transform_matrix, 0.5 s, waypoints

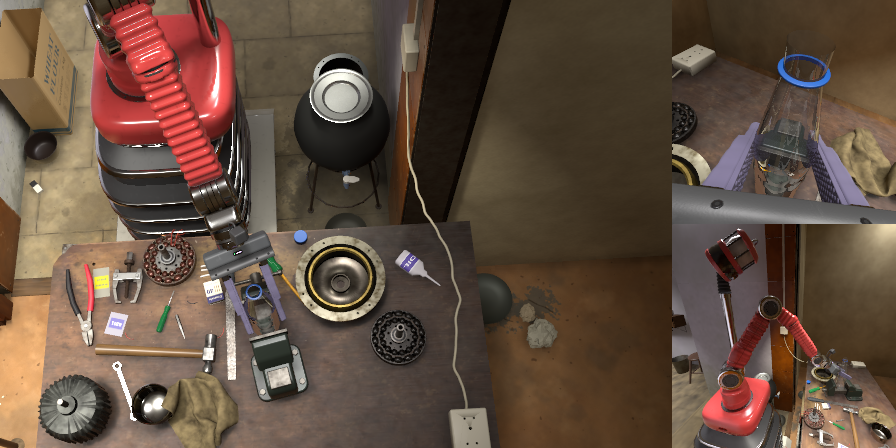R 658 281 646, 77 28 -57, 35 -94 0, 58. Camera 1073 426 2101, -39 0 -92, 6 100 -2
matrix: 0.532 0.347 0.773 0.658 0.199 -0.938 0.284 0.281 0.823 0.003 -0.568 0.646; gripper: 0.058

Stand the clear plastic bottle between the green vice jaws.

matrix: 0.532 0.347 0.772 0.659 0.199 -0.938 0.284 0.280 0.823 0.003 -0.568 0.635; gripper: 0.055
